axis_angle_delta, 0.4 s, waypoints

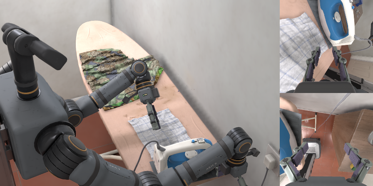R 598 -328 68, 0 0 -100, 0 -100 0, 106. L 519 40 94, -10 -76 -65, -52 -52 68, 39. Camera -171 -1077 1342, 37 67 -64, 87 -49 0

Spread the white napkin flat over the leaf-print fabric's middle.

right position: 0.0 0.0 0.0; rotation: -0.63 -0.78 -0.05 0.1
left position: -1.1 5.9 -1.8; rotation: 0.73 -0.69 -0.02 19.2; gripper: 3.7
